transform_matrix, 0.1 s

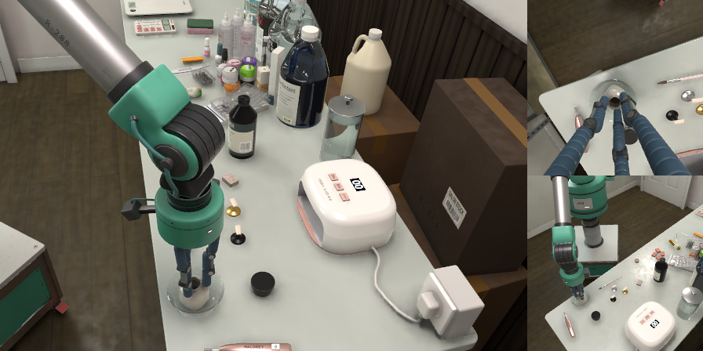R 922 75 59, 0 0 -100, -91 41 0, 27. Camera 1222 -340 746, -31 69 -66, 89 46 6
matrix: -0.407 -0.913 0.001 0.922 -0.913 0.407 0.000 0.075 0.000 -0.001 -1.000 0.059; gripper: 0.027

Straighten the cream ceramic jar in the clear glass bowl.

matrix: -0.407 -0.914 0.002 0.925 -0.914 0.407 0.000 0.073 -0.001 -0.002 -1.000 0.059; gripper: 0.010
